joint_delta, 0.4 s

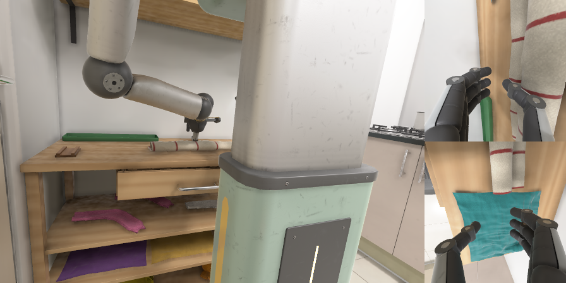R joints -6 1 -1 120 15 -100 -17, 461 -249 917, 24 3 -97, 97 7 24, 53, tips 0 -37 145, 23 35 147, 0 34 147, -23 35 147. L joints 16 14 -71 91 47 -47 22, 547 -21 869, 81 -11 -57, -57 7 -82, 21, tips 0 22 146, 23 -16 146, 0 -16 147, -23 -15 146. Torso joints 863. Base. Camera -362 238 1014, 92 -36 -19, -35 -93 8

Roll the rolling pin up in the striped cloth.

R501500500499500500500501t500500500i500500500m500500500r500500499 L471503468517562518467495t500495499i500500500m500500500r500500500 B500500500
